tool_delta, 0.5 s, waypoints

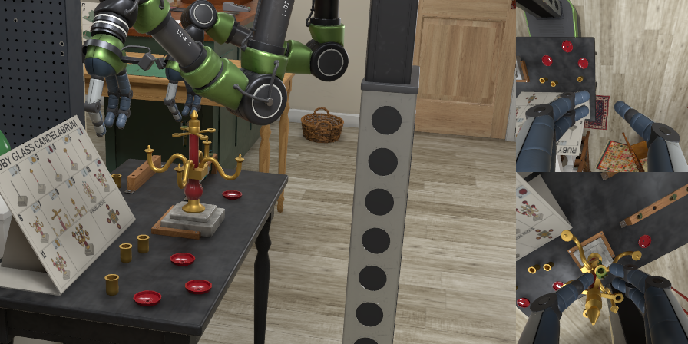R -168 470 1842, 4 100 6, 58 -7 81, 22, tips 0 -20 146, 12 18 146, -12 21 147. L -247 350 1285, -1 100 3, -29 3 -96, 34, tips 0 26 146, 12 -25 146, -12 -25 147. Base. Camera 1491, 1 32 95, 100 -3 0

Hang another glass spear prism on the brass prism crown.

R584653557500496552504t500497500i500503500m500501499 L500499500500500500501t500500500i500500500m500499500 B500500500
